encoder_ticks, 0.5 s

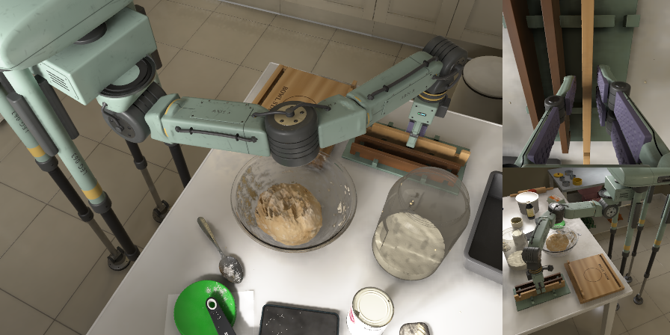R joints -8 100 -95 64 101 -90 62, 717 417 57, 0 -1 -100, -17 99 -1, 24. Torso joints 599. Base. Camera 854 -354 912, -39 44 -81, 80 60 -6
1952,3184,970,2775,3195,1019,2755,24,599,0,0,2048

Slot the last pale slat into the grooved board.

1955,3178,968,2783,3189,1026,2760,0,599,0,0,2048
